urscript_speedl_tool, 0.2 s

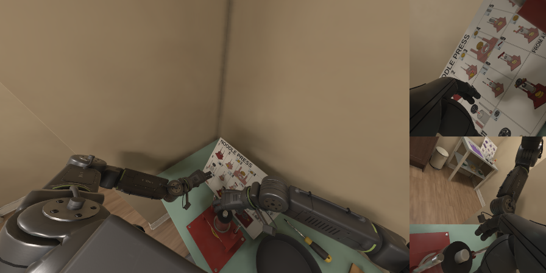R 82 532 164, -1 100 5, -99 -1 16, 69, tips 13 -2 105, 20 80 105, 6 80 105, -9 34 55, -18 33 50. L -5 654 345, 22 87 45, -81 42 -41, 69, tips 13 2 105, 20 -80 106, 5 -80 105, -8 -34 55, -18 -33 50. Base. Camera 800, 0 70 71, 100 0 0

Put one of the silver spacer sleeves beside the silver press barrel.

speedl(in_tool([-0.020, -0.101, -0.042, -0.17, -0.43, 0.44]), a=5) # right
rq_move(36) # right
set_thumb([0.000, 0.000, 0.000]) # right
set_index([0.000, 0.000, 0.000]) # right
set_middle([0.000, 0.000, 0.000]) # right
set_ring([0.000, 0.000, 0.000]) # right
set_little([0.004, -0.005, -0.001]) # right
speedl(in_tool([0.000, 0.000, 0.000, 0.00, 0.00, 0.00]), a=5) # left
rq_move(35) # left
set_thumb([0.000, 0.000, 0.000]) # left
set_index([0.000, 0.000, 0.000]) # left
set_middle([0.000, 0.000, 0.000]) # left
set_ring([0.000, 0.000, 0.000]) # left
set_little([0.000, 0.000, 0.000]) # left
set_base([0.000, 0.000, 0.00])
